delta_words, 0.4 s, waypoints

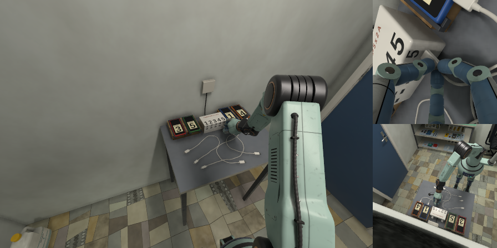R 255 664 652, -24 71 67, 23 71 -67, 5, tips 0 -9 145, 7 9 146, -8 9 146. Base. Camera 713, 0 70 72, 100 0 0

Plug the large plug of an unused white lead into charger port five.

R left 3 down 1 away 6 tipaway 0 open 3t500497502i504496500m497495501 B500500500
